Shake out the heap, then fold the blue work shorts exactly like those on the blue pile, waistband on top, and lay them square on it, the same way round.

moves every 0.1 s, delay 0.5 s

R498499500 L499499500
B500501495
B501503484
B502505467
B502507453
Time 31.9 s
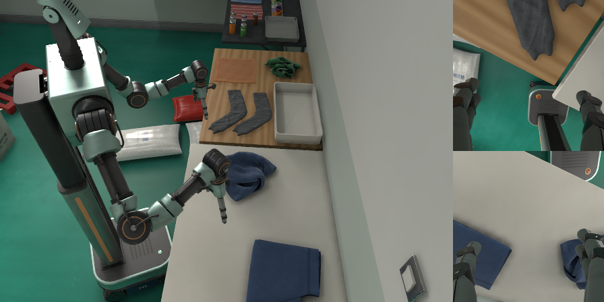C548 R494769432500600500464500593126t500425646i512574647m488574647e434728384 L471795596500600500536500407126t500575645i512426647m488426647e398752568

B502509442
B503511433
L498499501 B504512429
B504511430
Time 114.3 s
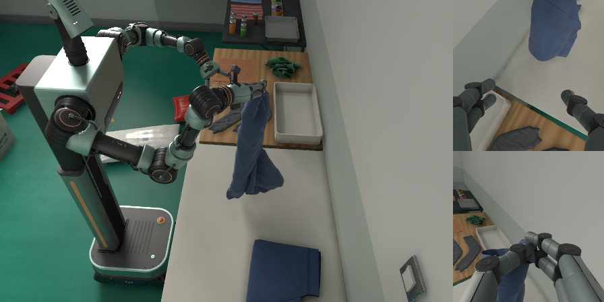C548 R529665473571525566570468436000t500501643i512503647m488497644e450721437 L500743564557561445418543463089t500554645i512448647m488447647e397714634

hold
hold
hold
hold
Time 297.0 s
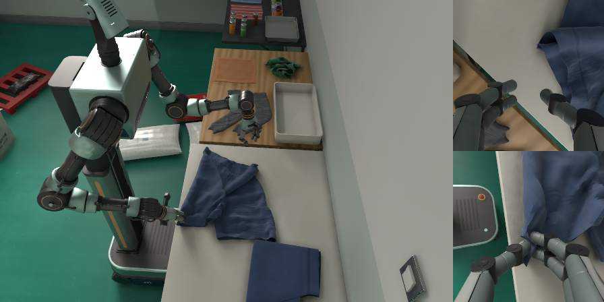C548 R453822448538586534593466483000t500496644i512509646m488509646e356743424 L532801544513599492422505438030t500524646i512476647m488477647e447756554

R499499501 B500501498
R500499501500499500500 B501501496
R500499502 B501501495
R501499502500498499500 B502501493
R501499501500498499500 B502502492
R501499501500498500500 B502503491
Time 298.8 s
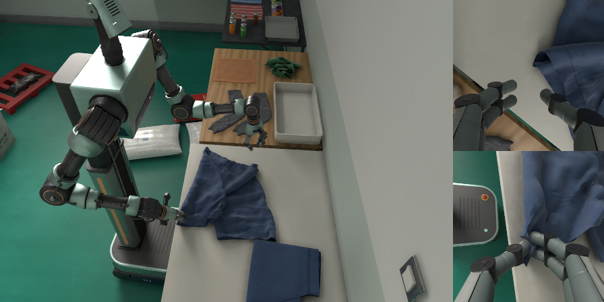C548 R453822448538586534593466483000t500496644i512509646m488509646e356746432 L539801534512599491417505445030t500524646i512476647m488477647e454756552

R503499504500495500500 B505505479
R502500504500495500500 B504505478
R502499505500495499500 B505505477
R503499505500496499500 B505505477
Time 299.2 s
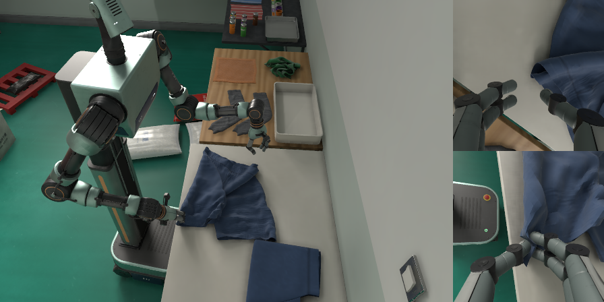C548 R453822448538586534593466483000t500496644i512509646m488509646e355747437 L542801528511599490414505450030t500524646i512476647m488477647e459756550

R503499505500495500500 B505506476
R503499505500495500500 B505506476
R503499505500495500500 B505506475
R504499505500495500500 B506506475
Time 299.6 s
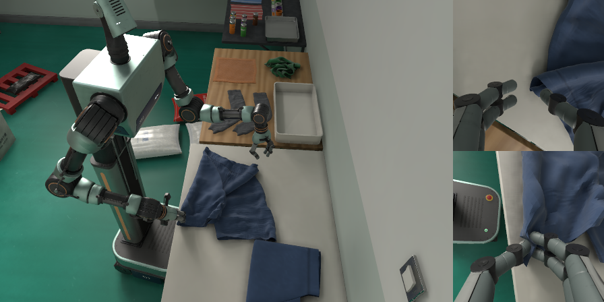C548 R453822448537586534593466483000t500496644i512509646m488509646e356749443 L546801520511599490411505455030t500524646i512476647m488477647e464756548

R503499505500495500500 B506506475
R503500505500495500500 B505506475
R503500505500495500500 B505506475
R503499505500495500500 B505506475
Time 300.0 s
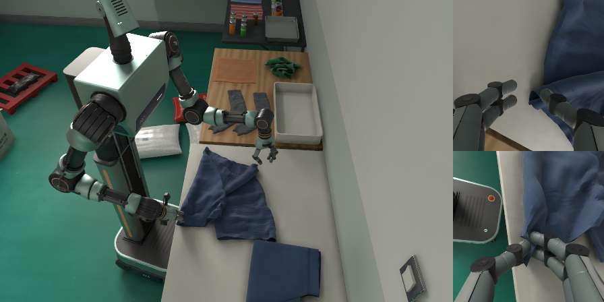C548 R453822448538586534592466483000t500496644i512509646m488509646e357751449 L549801511510599489408505462030t500524646i512476647m488477647e469756545

R503499505500495500500 B506506475
R504499504500495500500 B506506474
R503499505500495500500 B506505475
R503499505500495500500 B505505475
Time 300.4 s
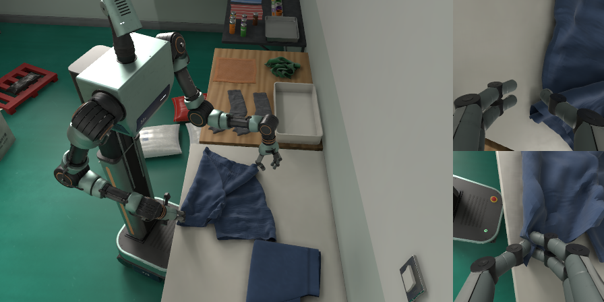C548 R453822448538586534592466483000t500496644i512509646m488509646e359753456 L552801502509599488405505469030t500524646i512476647m488477647e475756542

R503499505500495500500 B505506476
R503499505500495500500 B505506476
R503499505500495500500 B505506476
R503499505500495500500 B505505477
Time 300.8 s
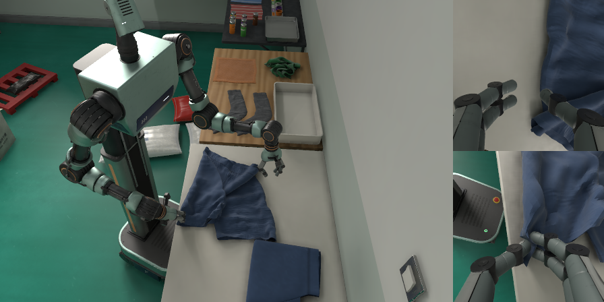C548 R453822448538586534592466483000t500496644i512509646m488509646e361754462 L554801493508599488403505476030t500524646i512476647m488477647e480756538

R502500504500496500500 B505505479
R503499504500496500500 B504505480
R503499504500496500500 B504505479
R502499504500496500500 B504505479
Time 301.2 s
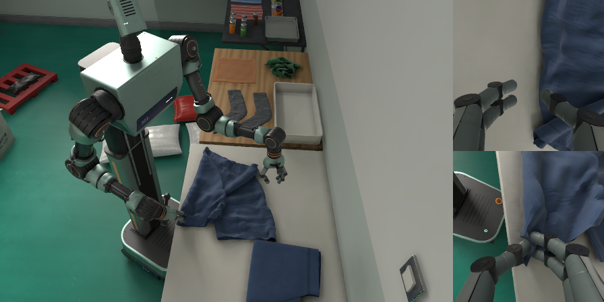C548 R453822448538586534593466483000t500496644i512509646m488509646e364755469 L555801483507599487402505483030t500524646i512476647m488477647e485756533

R502499504500496500500 B504504481
R502499504500496500500 B504504482
R502500504500497500500 B504504483
R502500503500497500500 B504504484
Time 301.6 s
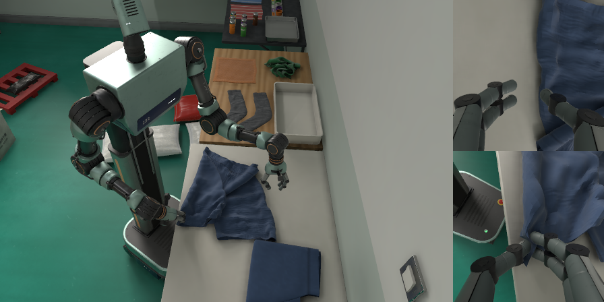C548 R453822448538586534593466483000t500496644i512509646m488509646e367756474 L556801474506599487401505490030t500524646i512476647m488477647e489756529

R502499503500497500500 B503504485
R501499503500497500500 B503503486
R501499503500497499500 B503503487
R501499503500498499500 B503503489
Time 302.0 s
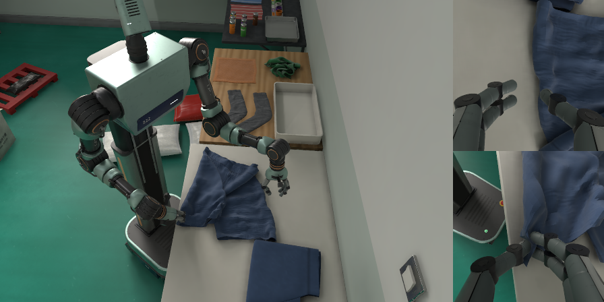C548 R453822448538586534593466483000t500496644i512509646m488509646e370757478 L555801467505599486400505496030t500524646i512476647m488477647e492756526

R501499502500498500500 B502503489
R501499502500498500500 B502502490
R501499502500498500500 B502501492
R500499502 B501501494
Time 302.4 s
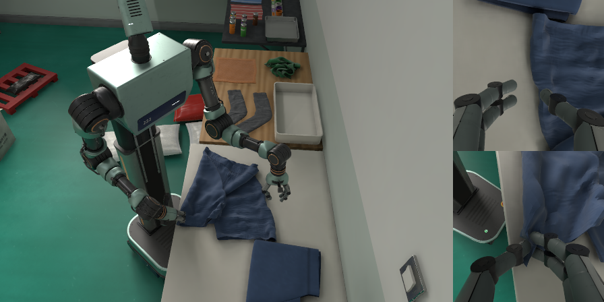C548 R453822448538586534593466483000t500496644i512509646m488509646e373758481 L555801461505599486400505500030t500524646i512476647m488477647e495756522

R500499501500499500500 B501501495
B501501495
hold
R500500501 B500501498
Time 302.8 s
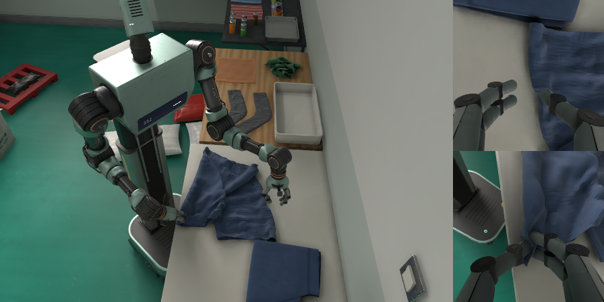C548 R453822448538586534592466483000t500496644i512509646m488509646e375758483 L555801456504599486400505504030t500524646i512476647m488477647e497756520

hold
hold
hold
hold
